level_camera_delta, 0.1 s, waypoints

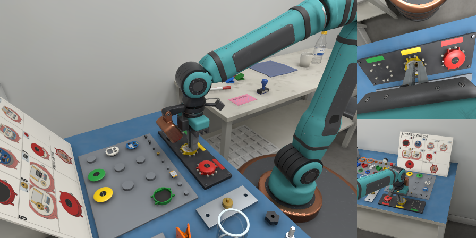R 32 465 586, 0 100 0, 48 0 -88, 9. Camera 1302, -2 53 85, 100 3 0

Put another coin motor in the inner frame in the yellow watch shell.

R500500500500500500512
